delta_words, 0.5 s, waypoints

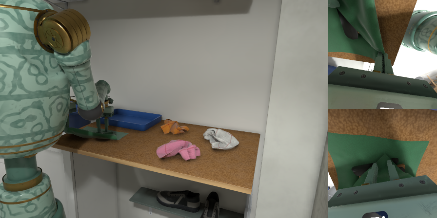R -308 412 1163, -1 100 0, 100 1 -8, 28. L -465 381 1086, 0 100 0, -44 0 -90, 3. Base. Camera 440, 0 25 97, 100 -1 0

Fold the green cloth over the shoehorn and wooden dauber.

R left 1 down 8 tipaway 0 L right 0 open 2 B500500500
